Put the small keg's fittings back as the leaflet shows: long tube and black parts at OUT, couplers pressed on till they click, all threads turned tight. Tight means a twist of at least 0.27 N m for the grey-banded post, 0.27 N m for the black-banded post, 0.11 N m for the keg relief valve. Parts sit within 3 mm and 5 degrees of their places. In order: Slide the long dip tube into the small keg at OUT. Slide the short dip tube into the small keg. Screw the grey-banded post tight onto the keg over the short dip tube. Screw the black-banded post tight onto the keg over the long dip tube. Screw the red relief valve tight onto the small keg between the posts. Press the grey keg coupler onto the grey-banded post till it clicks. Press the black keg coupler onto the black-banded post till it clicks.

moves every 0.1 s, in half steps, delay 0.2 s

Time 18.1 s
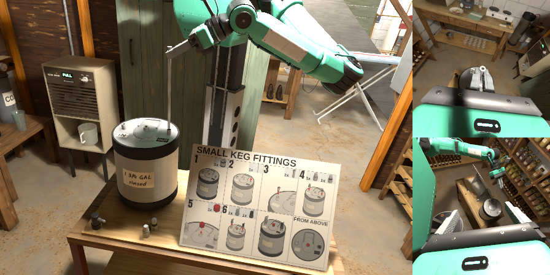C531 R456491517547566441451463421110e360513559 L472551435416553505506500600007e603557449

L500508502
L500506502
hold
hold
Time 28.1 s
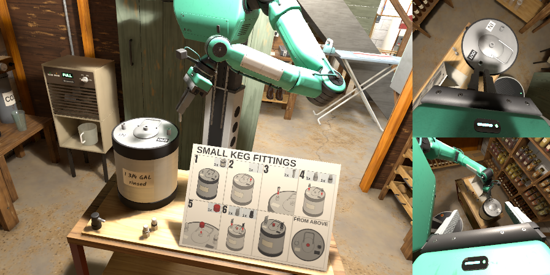C531 R456491517547566441451463421110e360513559 L478592437453587485472501596011e593571454

L398498504500498502500
L398504506500498502500
L402508505500498502500
L420518503
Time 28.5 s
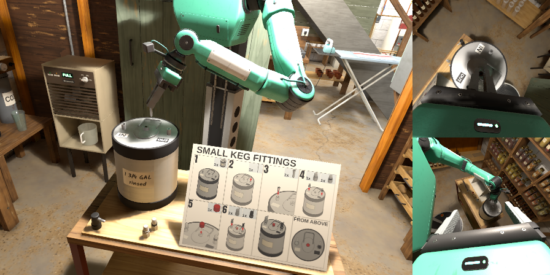C531 R456491517547566441451463421110e360513559 L455590438453587485471501596011e568575450

L442526503500498502500
L470526501
L492522501
L504512500
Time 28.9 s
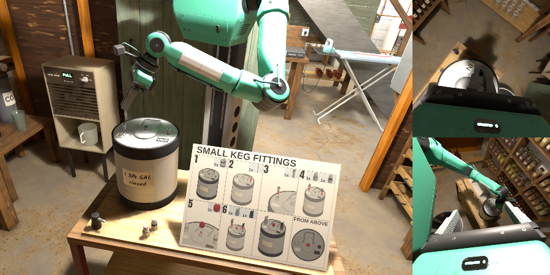C531 R456491518547566441451463421110e360513559 L436594439452587485470500595011e551577451

hold
hold
hold
hold
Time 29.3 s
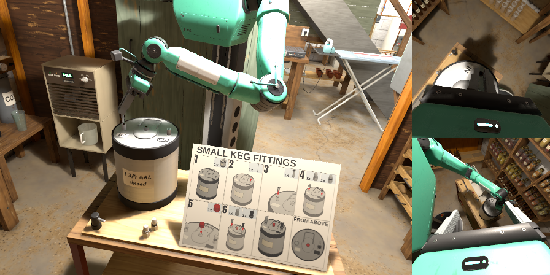C531 R456491518547566441451463421110e359513559 L435597438452586485470500595011e551578452

hold
hold
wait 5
L504500502498500500500
L504502504494500503500
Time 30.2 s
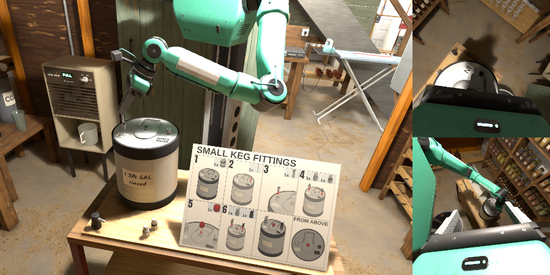C531 R456491518547566441451463421110e359513559 L435597438452586485470500595011e551578452

L503504506
L502506504
L502508502
L502510502
